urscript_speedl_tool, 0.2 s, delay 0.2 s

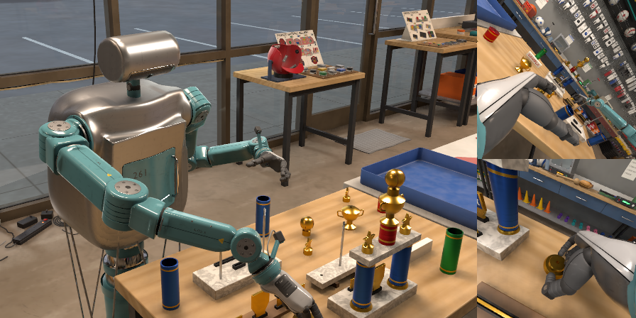R 156 748 939, 29 93 23, 62 0 -78, 28, tips 17 17 108, 16 76 108, 7 44 64. L 95 632 1526, -43 -3 -90, -89 -14 43, 96, tips 15 12 123, 21 -106 124, 4 -106 125. Base. Camera 781, 0 36 93, 100 -1 0

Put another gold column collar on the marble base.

speedl(in_tool([0.043, -0.147, -0.177, 0.00, 0.00, 0.00]), a=5) # right
rq_move(221) # right
set_thumb([0.000, 0.000, 0.000]) # right
set_index([0.000, 0.000, 0.000]) # right
set_middle([0.000, 0.000, 0.000]) # right
speedl(in_tool([0.000, 0.000, 0.000, 0.00, 0.00, 0.00]), a=5) # left
rq_move(0) # left
set_thumb([0.000, 0.000, 0.000]) # left
set_index([0.000, 0.000, 0.000]) # left
set_middle([0.000, 0.000, 0.000]) # left
set_base([0.000, 0.000, 0.00])
